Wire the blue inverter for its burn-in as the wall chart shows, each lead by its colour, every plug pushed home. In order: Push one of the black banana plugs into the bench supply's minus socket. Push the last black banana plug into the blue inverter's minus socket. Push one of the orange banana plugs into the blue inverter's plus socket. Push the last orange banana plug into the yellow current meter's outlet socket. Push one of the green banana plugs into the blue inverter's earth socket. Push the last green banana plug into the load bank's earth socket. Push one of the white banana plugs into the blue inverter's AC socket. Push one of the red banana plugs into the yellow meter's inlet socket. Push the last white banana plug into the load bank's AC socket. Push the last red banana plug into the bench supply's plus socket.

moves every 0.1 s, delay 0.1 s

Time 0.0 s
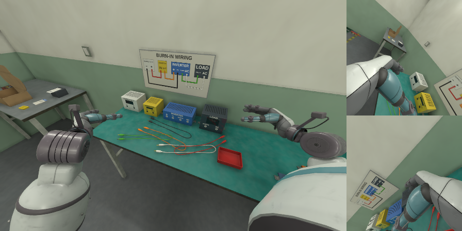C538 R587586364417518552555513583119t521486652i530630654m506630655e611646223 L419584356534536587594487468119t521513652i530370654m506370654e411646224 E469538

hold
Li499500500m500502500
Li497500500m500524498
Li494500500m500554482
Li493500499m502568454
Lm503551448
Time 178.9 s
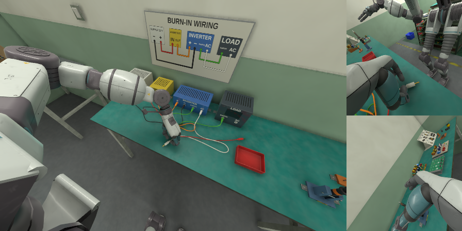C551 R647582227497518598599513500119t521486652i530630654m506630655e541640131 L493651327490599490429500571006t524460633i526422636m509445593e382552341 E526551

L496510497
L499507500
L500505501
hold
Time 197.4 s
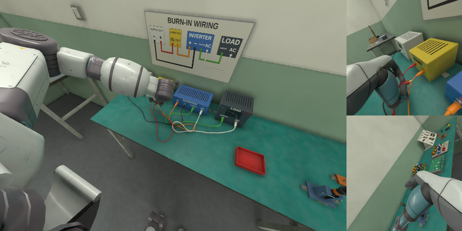C551 R647582227497518598599513500119t521486652i530630654m506630655e541640131 L468638390507598518583504445000t525455633i527429636m509444579e385542344 E526551

L439501528500491499500e463498475
L439502528500491499500e468499476
L441505528500491499500e472499478
L449509524500492499500i502512493
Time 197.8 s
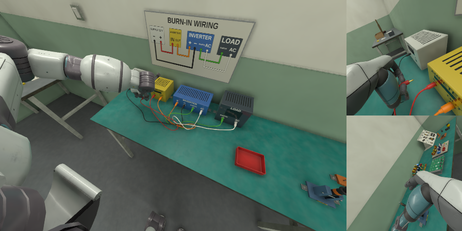C551 R647581227497518598599513500119t521486652i530630654m506630655e541640131 L442639401506598517590502456000t525455633i527429636m509444579e370541334 E526551

L458512520500494499500t501487494i503514492
L469511515t501485492i503516490
L476511511501499500500t501483491i504518489
L486508506t501481489i502519487
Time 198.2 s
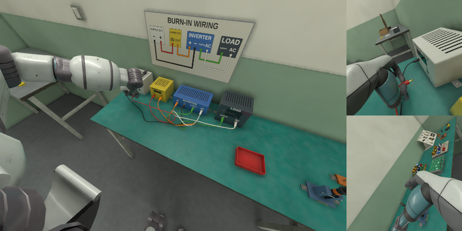C551 R647582227497518598599513500119t521486652i530630654m506630655e541640131 L424643410507598517593500464000t525455633i529430636m509444579e363542328 E526551

L493504503t502478488i498519487
Li503520486
hold
hold
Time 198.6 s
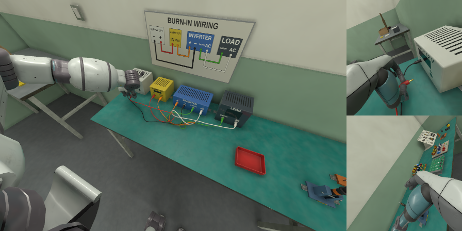C551 R647582227497518598599513500119t521486652i530630654m506630655e541640131 L420645412506598518593500464000t524455634i528430636m509444579e362543327 E526551

hold
hold
hold
L502501505500501500500
L505503510501503500500
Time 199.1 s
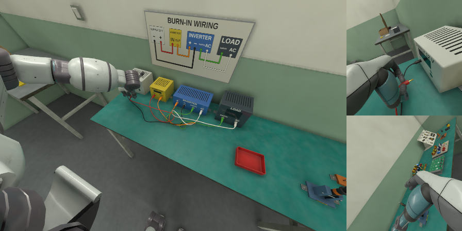C551 R647582227497518598599513500119t521486652i530630654m506630655e541640131 L420645412506598518593501464000t524455634i527430636m509444579e362543327 E526551

L508505515502505499500
L509505518502507499500
L509504519502506499500e509499508
L508503518501504499500
